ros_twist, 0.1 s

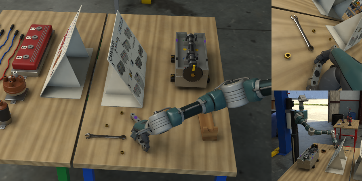R 681 -218 20, 0 -1 -100, 57 -82 1, 60, tips 16 9 125, 23 84 126, 6 85 125, -10 40 64, -21 39 58. Base. Camera 628 987 1308, 5 -77 -64, -100 -6 0

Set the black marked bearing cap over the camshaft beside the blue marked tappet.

twist: {linear: {x: 0.000, y: 0.000, z: 0.000}, angular: {x: 0.00, y: 0.00, z: 0.00}}
gripper: {position: 0.043}
thumb: {thumb_x: 0.010, thumb_y: 0.026, thumb_z: -0.009}
index: {index_x: -0.004, index_y: -0.023, index_z: 0.000}
middle: {middle_x: 0.000, middle_y: -0.032, middle_z: -0.011}
ring: {ring_x: 0.000, ring_y: 0.000, ring_z: -0.016}
little: {little_x: 0.000, little_y: 0.010, little_z: -0.016}
cmd_vel: {linear: {x: 0.000, y: 0.000}, angular: {z: 0.00}}
